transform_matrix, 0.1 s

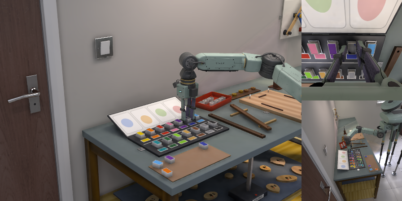R 746 228 30, 0 0 -100, 9 -100 0, 27. Base. Camera -502 1251 685, 78 -52 -34, -56 -83 -1
matrix: 0.996 0.087 -0.001 0.746 0.087 -0.996 -0.001 0.228 -0.001 0.001 -1.000 0.030; gripper: 0.027
base: 0.000 0.000 0.000

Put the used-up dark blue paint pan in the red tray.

matrix: 0.996 0.087 -0.001 0.746 0.087 -0.996 -0.002 0.228 -0.001 0.001 -1.000 0.027; gripper: 0.011
